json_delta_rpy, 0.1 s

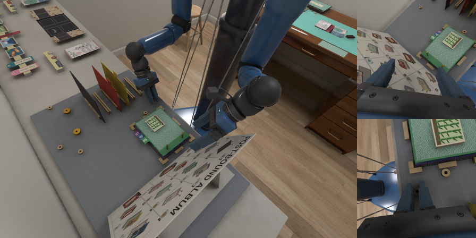R 334 -52 31, 0 50 -87, 100 1 0, 17. L 399 254 198, 56 -32 -76, -76 -56 -32, 94. Base. Camera 651 390 670, -43 -37 -82, -74 67 8

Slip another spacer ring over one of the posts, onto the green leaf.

{"right": {"position": {"x": 0.4, "y": 1.4, "z": 7.9}, "rotation": {"roll": 0.0, "pitch": 0.0, "yaw": -0.5}, "grip": 0.09}}
